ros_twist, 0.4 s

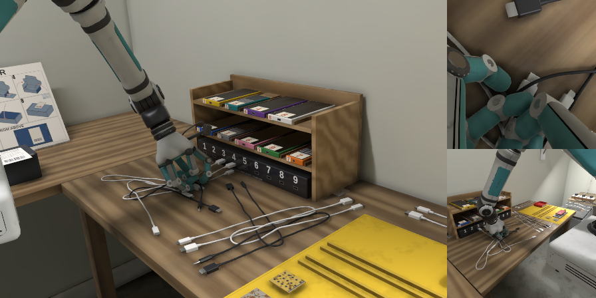R 567 131 -3, 23 -39 -89, -97 -11 -20, 24, tips 0 -30 133, -21 7 91, 10 12 130, 14 1 116, 11 -10 116. Base. Camera 159 -779 459, 45 82 -34, 86 -50 -7

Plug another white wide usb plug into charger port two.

twist: {linear: {x: 0.000, y: 0.000, z: 0.000}, angular: {x: 0.00, y: 0.00, z: 0.00}}
gripper: {position: 0.017}
thumb: {thumb_x: 0.000, thumb_y: 0.018, thumb_z: 0.003}
index: {index_x: 0.000, index_y: 0.000, index_z: 0.000}
middle: {middle_x: 0.000, middle_y: 0.000, middle_z: 0.000}
ring: {ring_x: 0.000, ring_y: 0.000, ring_z: 0.000}
little: {little_x: 0.000, little_y: 0.000, little_z: 0.000}
cmd_vel: {linear: {x: 0.000, y: 0.000}, angular: {z: 0.000}}
